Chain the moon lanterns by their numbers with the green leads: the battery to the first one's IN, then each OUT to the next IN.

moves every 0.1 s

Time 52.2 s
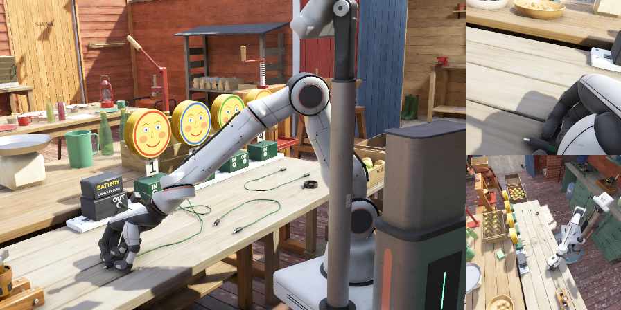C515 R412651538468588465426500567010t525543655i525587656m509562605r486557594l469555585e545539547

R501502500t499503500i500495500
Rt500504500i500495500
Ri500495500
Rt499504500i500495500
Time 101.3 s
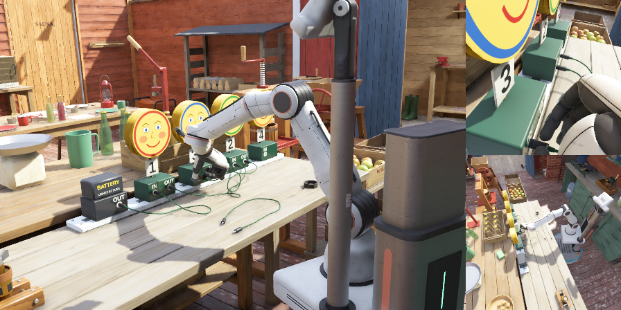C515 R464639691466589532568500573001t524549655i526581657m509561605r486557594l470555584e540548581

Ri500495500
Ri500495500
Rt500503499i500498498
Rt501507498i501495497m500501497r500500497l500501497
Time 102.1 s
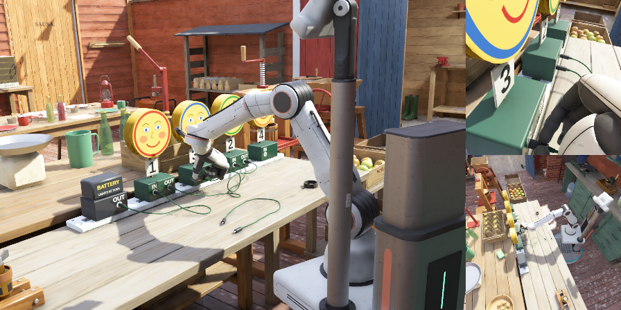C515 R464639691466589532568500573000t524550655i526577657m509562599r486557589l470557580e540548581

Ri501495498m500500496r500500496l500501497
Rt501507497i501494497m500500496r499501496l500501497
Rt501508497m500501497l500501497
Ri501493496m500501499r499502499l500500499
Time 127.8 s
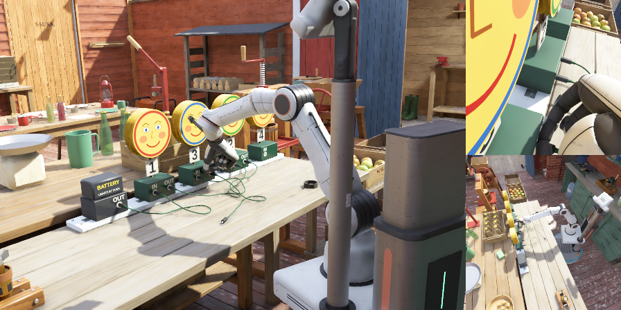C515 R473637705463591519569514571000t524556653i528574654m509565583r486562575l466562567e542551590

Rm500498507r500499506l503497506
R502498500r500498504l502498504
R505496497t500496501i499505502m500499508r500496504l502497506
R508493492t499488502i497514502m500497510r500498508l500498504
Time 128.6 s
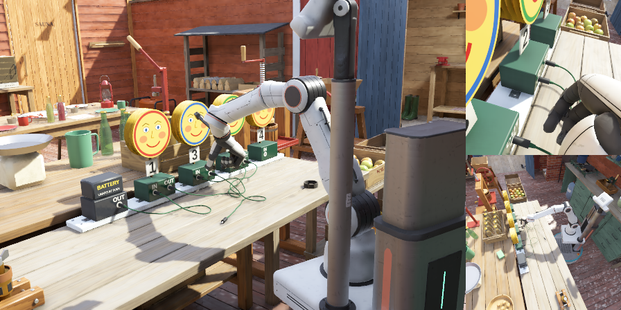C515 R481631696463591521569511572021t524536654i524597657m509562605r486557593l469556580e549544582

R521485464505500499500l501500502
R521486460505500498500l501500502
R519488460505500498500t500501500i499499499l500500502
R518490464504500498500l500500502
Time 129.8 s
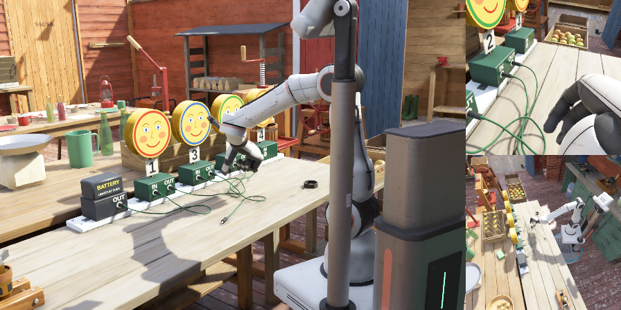C515 R495626670465588532569500573020t524537654i524596657m509562605r485557594l470556584e569534557

R508498493
R515496485
R522493479
R525493476
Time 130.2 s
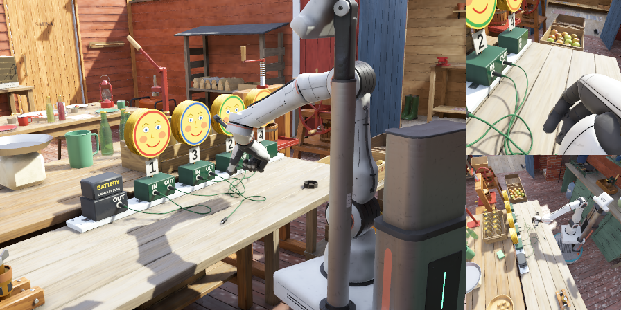C515 R502624663465588533569500573020t524537654i524596657m509562605r485557594l470556584e574533552

R526494474
R523497476
R517504483
R510509491
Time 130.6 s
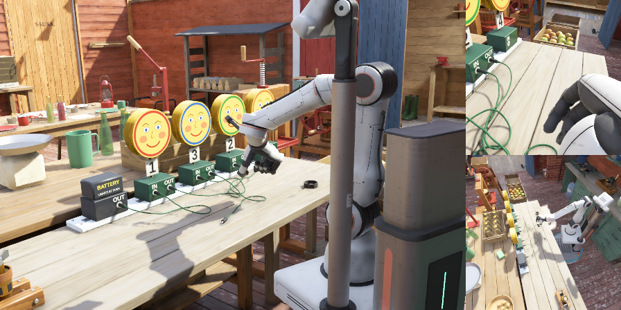C515 R511624655465588533569500573020t524537654i524596657m509562605r485557594l470556584e585533542

R505508496
hold
hold
hold
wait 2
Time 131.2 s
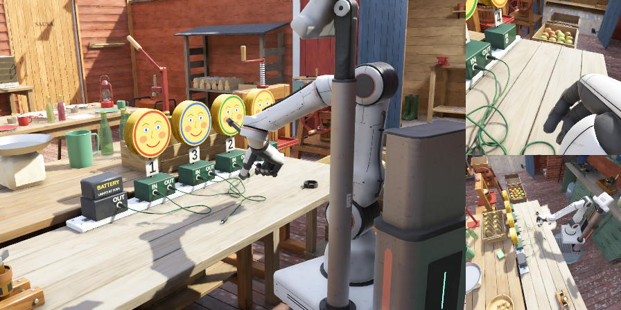C515 R512626654465588532569500573020t524537654i524596657m509562605r485557594l470556584e585534542

R500500501
hold
hold
R500499500
hold
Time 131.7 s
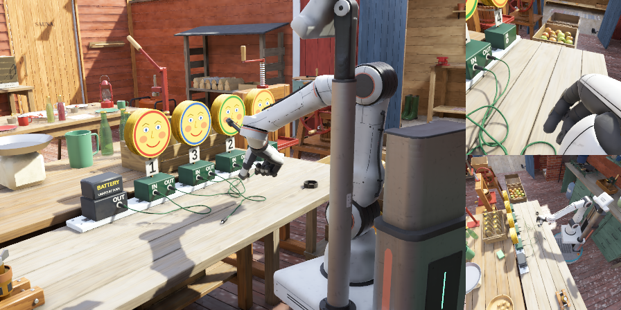C515 R512626655465588532569500573020t524537654i524596657m509562605r485557594l470556584e585533542

hold
R496500506
R492501514499500500500
R488502521498500501500
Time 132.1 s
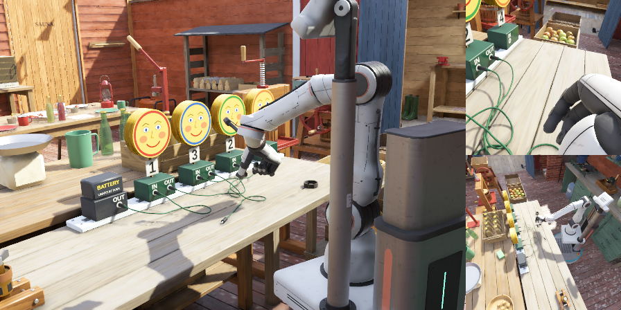C515 R509626658465588531569501573020t524537654i524596657m509562605r485557594l470556584e582533545

R485501525
R481501531499500502500
R478501535498500503500
R476502539498500503500
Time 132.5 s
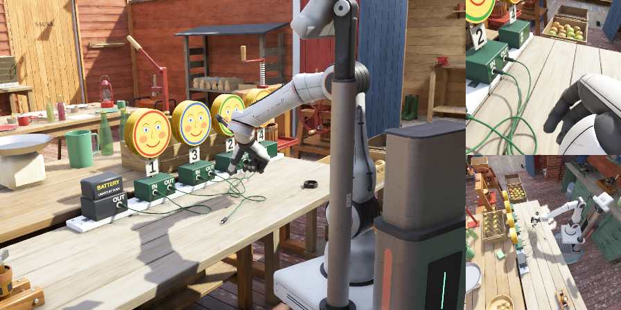C515 R500627672463588528569506573020t524537654i524596657m509562605r485557594l470556584e571533555

R474501541498500503500
R473502543498500503500
R474502542499500503500
R477503537499499503500
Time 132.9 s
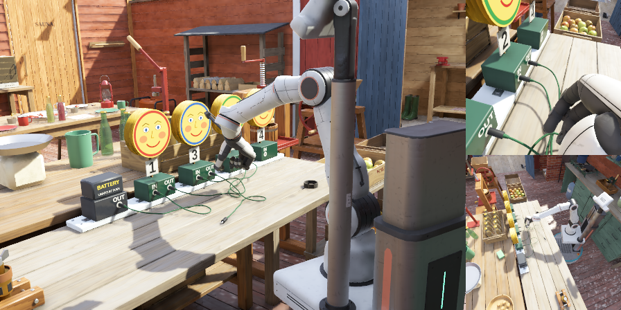C515 R488628687460588525568510572020t524537654i524596657m509562605r485557594l470556584e559538570

R479504533499499503500
R481506527
R483508521500500502500
R486508515
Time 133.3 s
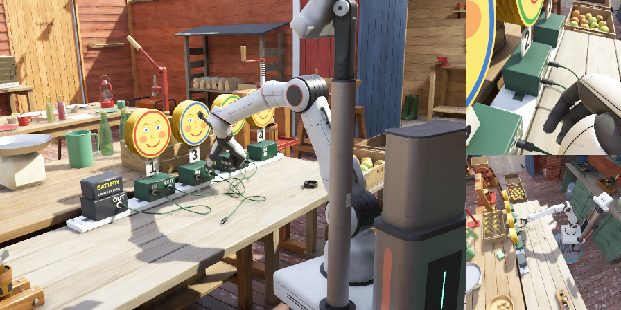C515 R478632700458588522567514573020t524537654i524596657m509562605r485557594l470556584e550544581

R490507511
R495503505
R499500501
hold
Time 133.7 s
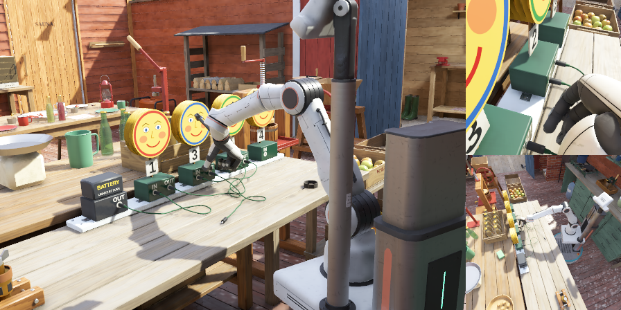C515 R476634702457588523567514573020t524537654i524596657m509562605r485557594l470556584e548546584

hold
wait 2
R501498499
hold
hold
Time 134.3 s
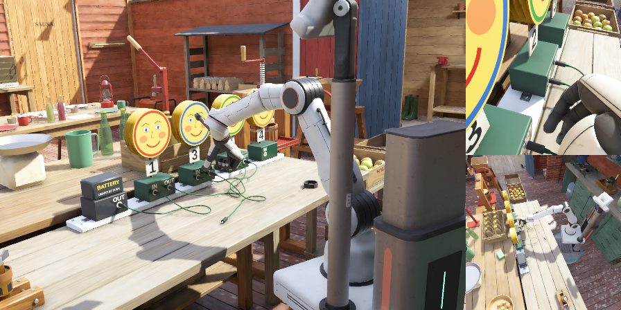C515 R476633702457587523567514573020t524537654i524596657m509562605r485557594l470556584e548546584

hold
R501504501t500504500i500496500
R501510502t501507498i501493497m500500498r500500498l500500499
R500512504t500501500i500498500m500501500r500500499l500500501
R499509505t500501499i500497499l501500500
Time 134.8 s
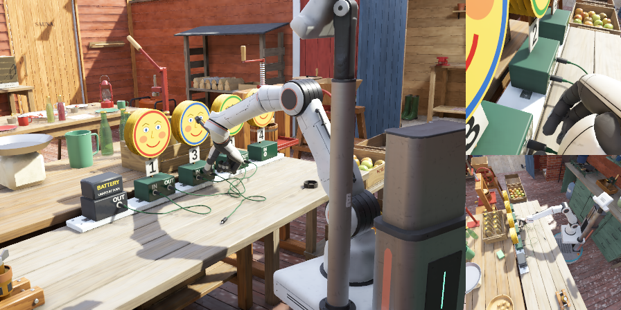C515 R476637703457588523567514573013t524542653i525591655m509562604r486557593l469556584e547547586

R499506503t501510497i502488496m500500497r500500497l501500498
R501503501t500499500i500500501m500500501r500500501l501500500
R501500499t500498502r500500501l500500501
hold
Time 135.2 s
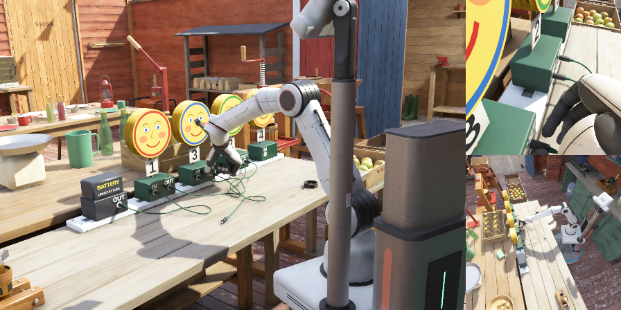C515 R475639704457587523567514573011t524543653i525589656m509562605r486557593l470555584e546548587

hold
hold
Rt500504500i500497500
Rt500507500i500495500
Rt500506500i500495500
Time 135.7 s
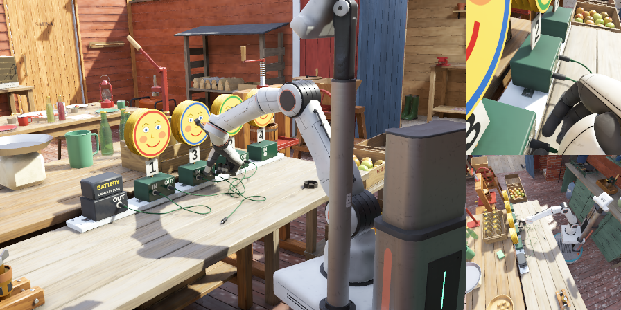C515 R475639704457587523567514573007t524547655i525588657m509562606r486557594l470556585e546548587

Ri501495500
Ri501495500
Rt500501500i501494500
Rt500503500i500494500
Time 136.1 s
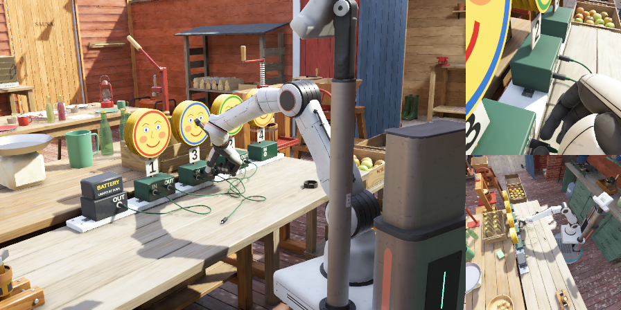C515 R475639704457587523567514573001t524549655i526582657m509562606r486557594l470556585e546548587

Rt500504500i500494500
Rt500499500i501494500
Rt500500499i500497499
R501500500t501504498i501497497m500500499r500500499l500500499
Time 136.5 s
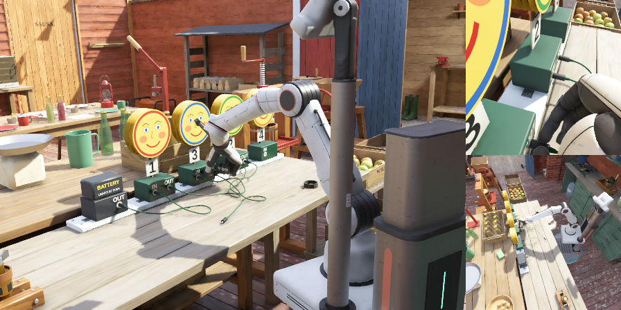C515 R475639704457587523567514573000t524549655i526578657m509562605r486557594l470556585e546548587

Rt501508496i501494495m500499495r500500496l501500496
Rt501511495i502492495l501501496
Rt501510496m500500495r500500496l501501496
Rt501509497i501493497m500500495r500500496l501501496
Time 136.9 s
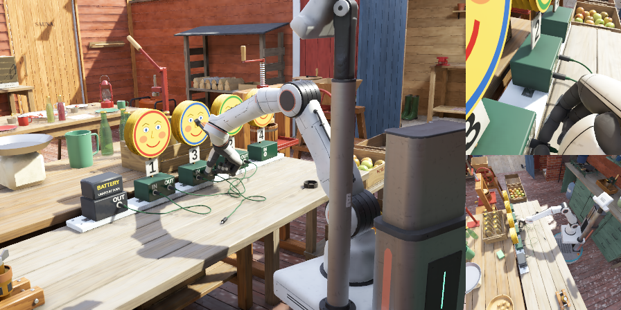C515 R475639704457587523567514573000t525551654i527577656m509562599r486557589l470557580e546548587

Rt500506498i500496498r500501496
Rt500504498m500500496r500501496l500501497
Ri501496498m500500496r500501496l500501497
Rm500500496r500501496l500501497
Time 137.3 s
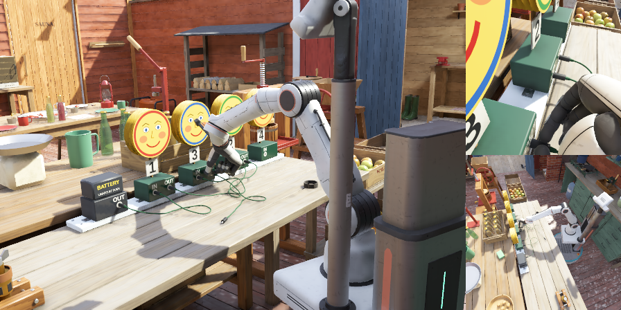C515 R475639704457587523567514573000t524550654i526577656m509562594r486558584l469558575e546548587

Rt501505498m500500496r500501496l500501497
R502500500
Rm500502498r499502498
Rm500502498l500501499
Rt501506498i501495498r499502499
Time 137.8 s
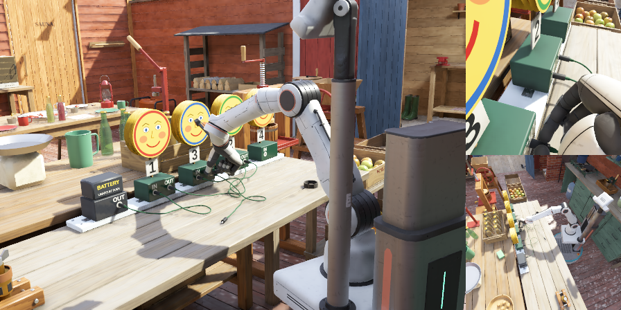C515 R475639704457587523567514573000t525550655i527577657m509564589r485560580l469560572e546548587

Rt501508497i501494497
Rt502514494i502489494m500500502r500500501l501499501
Rt503523488i504481488l501499502
R500500500t504530483i505475482l501499501
R499500501i506474482m500500499r500501499
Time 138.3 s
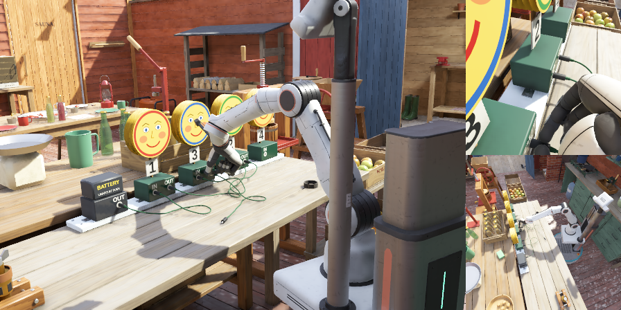C515 R475639704457587523567514573000t524551655i526577657m509564591r486560581l469559574e546548587

R498499502t505530483l500500499
R497499503i506473481
R496499504r500501499l500501499
R496499505
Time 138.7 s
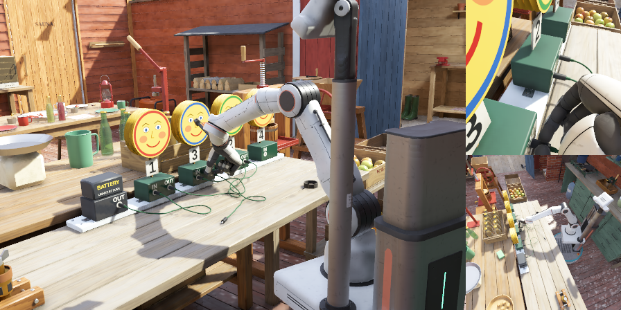C515 R475639704457588523567514573000t523551654i526577657m509564590r486561580l468559573e545548587

R495499505
R494499506
R493499506
hold
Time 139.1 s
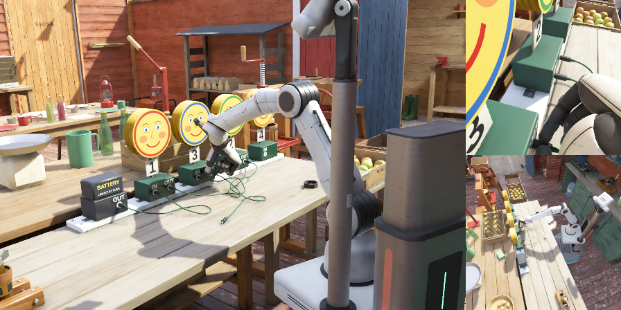C515 R475639705457588523568514572000t522552654i526578657m509564590r486561580l468560572e545549588

hold
R495500505
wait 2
R497500503
R500500501
R501501500
R502501500
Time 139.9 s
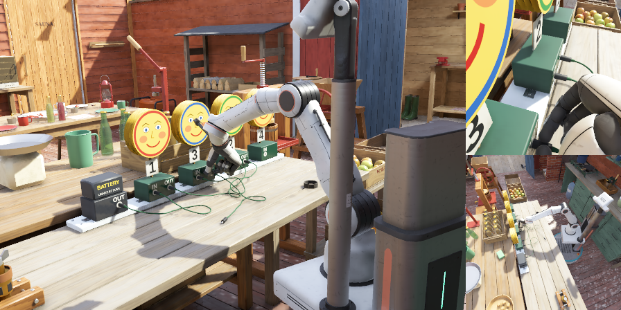C515 R475639705457587523567514573000t522552654i526577657m509564590r486561580l468560572e545548587

hold
hold
Rt503516492i503485491
R500501501t499500500i500499500
Rt499499500i499501500
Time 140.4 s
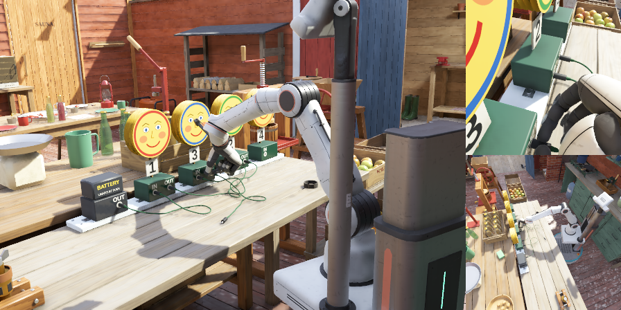C515 R475639705457587523567514573000t523551654i528577657m509564590r486561580l468560572e545548587

Rt500498500i498502500
Rt501498500i499503500
R502500498t500497500i499503500
R506496494t501492500i499511499m500499506r500497504l501497503
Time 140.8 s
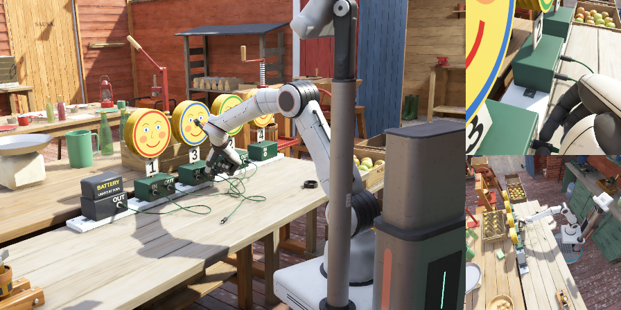C515 R475639705457588523567514573002t522548654i526580657m509564590r486561580l468560572e545548587

R509491490500499500500t501484502i498515499m500499508r500498504l500498504
R511488485501496500500t501489500m499500509r500497509l501497508
R512487480501492500500t501497500i499506500m499500508r500500506l501500505
R512487475500488500500m500499507r500499504l501500502
